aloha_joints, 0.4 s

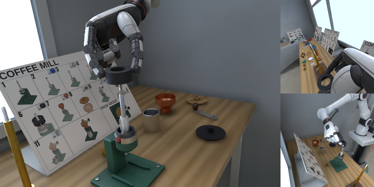R joints -2 32 87 30 95 -85, 577 249 1054, -59 44 -68, 60 80 0, 34, tips 20 28 177, 22 103 178, 9 64 89, -14 61 80, -31 59 73. Torso joints 507. Base. Camera 231 577 1168, 62 -70 -35, -77 -64 -8
[-0.032, 0.551, 1.515, 0.521, 1.658, -1.480, 0.25, 0.020, 0.028, 0.177, 0.022, 0.103, 0.178, 0.009, 0.064, 0.089, -0.014, 0.061, 0.080, -0.031, 0.059, 0.073, 0.507, 0.000, 0.000, 0.000]

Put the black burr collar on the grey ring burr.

[-0.047, 0.601, 1.590, 0.590, 1.563, -1.544, 0.14, 0.021, 0.046, 0.174, 0.024, 0.085, 0.175, 0.009, 0.064, 0.089, -0.015, 0.061, 0.080, -0.030, 0.059, 0.073, 0.507, 0.000, 0.000, 0.000]
